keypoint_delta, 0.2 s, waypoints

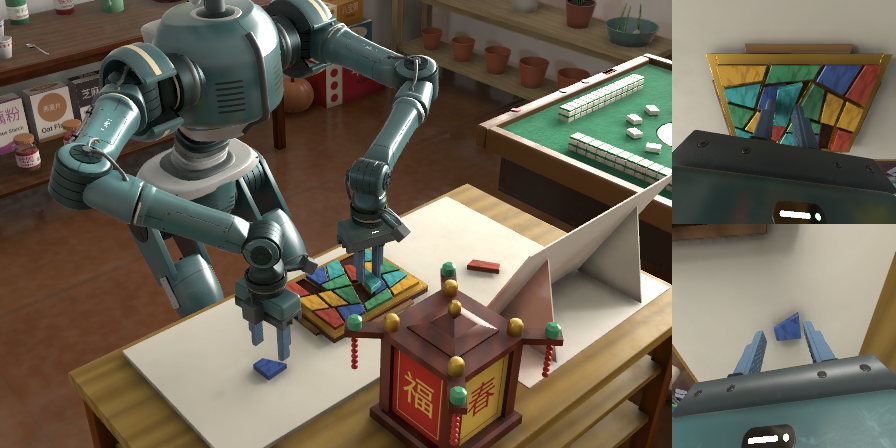R -120 933 1097, 0 100 0, 76 0 -65, 52. L 54 923 1294, 0 100 0, -89 0 -46, 24. Base. Camera 991, 0 53 85, 100 1 0

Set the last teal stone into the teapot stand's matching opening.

R494505489503501501499499497 L489505495503500505498500493 B500500500
